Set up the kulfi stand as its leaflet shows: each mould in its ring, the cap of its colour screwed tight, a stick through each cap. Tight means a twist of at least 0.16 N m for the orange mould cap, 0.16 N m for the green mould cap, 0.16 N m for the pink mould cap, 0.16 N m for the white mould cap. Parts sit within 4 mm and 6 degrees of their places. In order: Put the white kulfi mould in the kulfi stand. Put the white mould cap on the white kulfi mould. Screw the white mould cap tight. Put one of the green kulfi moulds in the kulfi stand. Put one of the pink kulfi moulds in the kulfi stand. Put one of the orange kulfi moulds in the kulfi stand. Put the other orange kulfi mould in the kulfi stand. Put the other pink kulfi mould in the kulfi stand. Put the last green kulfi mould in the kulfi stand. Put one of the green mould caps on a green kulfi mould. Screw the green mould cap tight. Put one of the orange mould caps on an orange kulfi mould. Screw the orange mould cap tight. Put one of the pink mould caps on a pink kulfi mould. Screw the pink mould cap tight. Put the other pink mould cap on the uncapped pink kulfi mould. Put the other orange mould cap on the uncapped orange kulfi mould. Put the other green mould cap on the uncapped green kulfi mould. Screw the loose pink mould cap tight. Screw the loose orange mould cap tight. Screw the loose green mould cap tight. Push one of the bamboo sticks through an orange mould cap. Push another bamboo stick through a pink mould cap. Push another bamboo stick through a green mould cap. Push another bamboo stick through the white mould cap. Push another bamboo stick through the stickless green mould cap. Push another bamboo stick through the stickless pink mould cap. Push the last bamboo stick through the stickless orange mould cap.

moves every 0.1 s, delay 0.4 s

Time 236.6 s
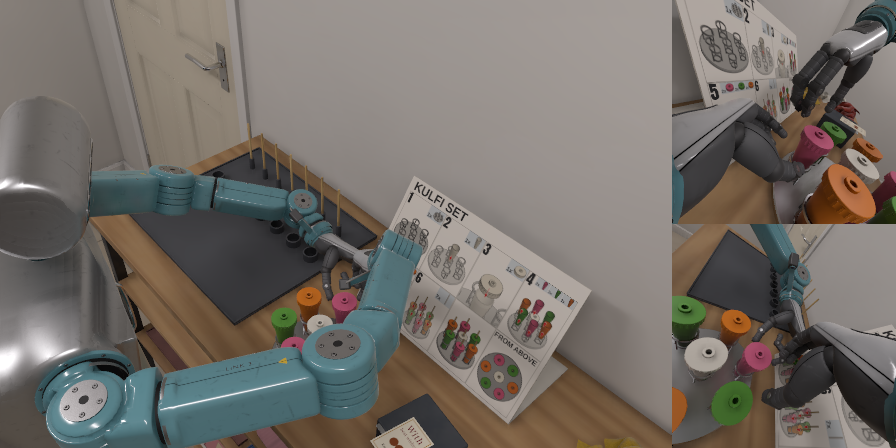C542 R516737458498600495477504597055t515512624i521582626m504582625e503675372 L508751472497544410400500504029t515484624i515423625m506457574e416714510

R492499501502482501500
R492499502502482500500
R492499502502482500500
R492499502501483501500
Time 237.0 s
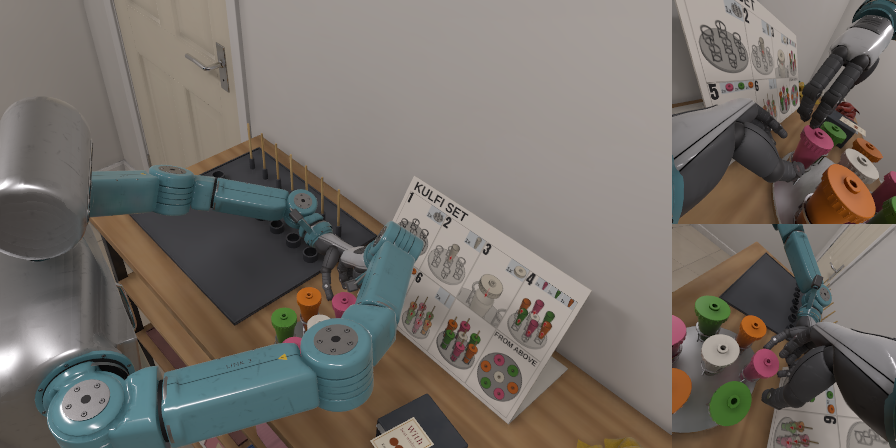C542 R512737459501600495452504588055t515512624i521582626m504582625e502678376 L508751472497544410400500504029t515484624i515423625m506457574e416714510

R494499501501486501500
R496499501501490501500
R497500500500494500500 L500500500
R499500500500497500500
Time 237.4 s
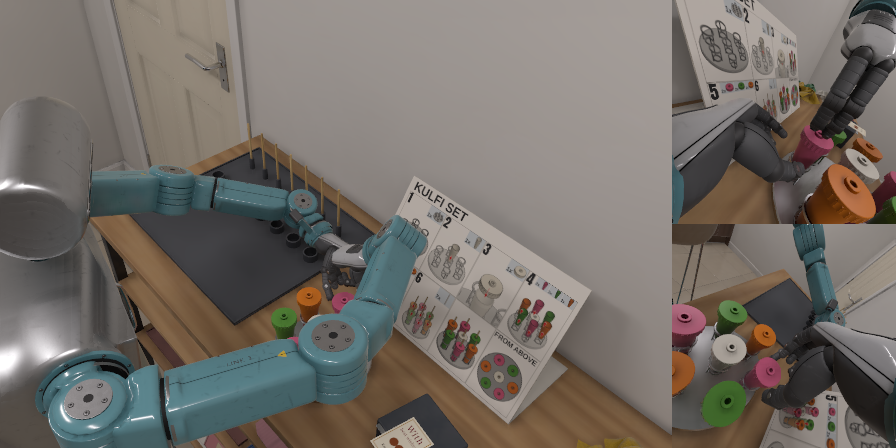C542 R509736460501600499430502572055t515512624i521582626m504582625e501681381 L508751472497544410400500504029t515484624i515423625m506457574e416714510

hold
hold
R500502500 L500502497
R500504500 L500503493
